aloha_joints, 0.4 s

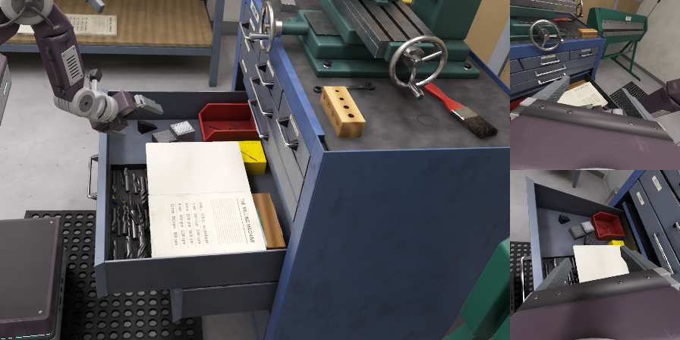R joints -20 43 128 150 43 -47, 472 60 243, 54 56 -63, 78 -5 62, 110. L joints 14 -12 124 72 54 82, 431 73 567, 62 -64 -45, -71 -70 3, 110. Torso joints 479. Camera 444 -1098 1078, 23 73 -64, 97 -19 13
[0.242, -0.204, 2.171, 1.261, 0.945, 1.436, 1.00, -0.352, 0.756, 2.231, 2.620, 0.754, -0.827, 1.00, 0.479]

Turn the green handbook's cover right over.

done
